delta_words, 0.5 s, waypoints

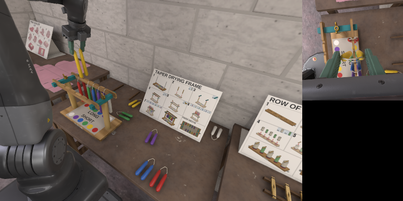R -348 256 706, -30 93 20, 55 0 83, 47. Base. Camera 649, 5 61 79, 100 -8 0

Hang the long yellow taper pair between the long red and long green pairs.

R right 1 down 139 near 1 tipaway 1 cw 1 tipleft 3 close 2 B500500500
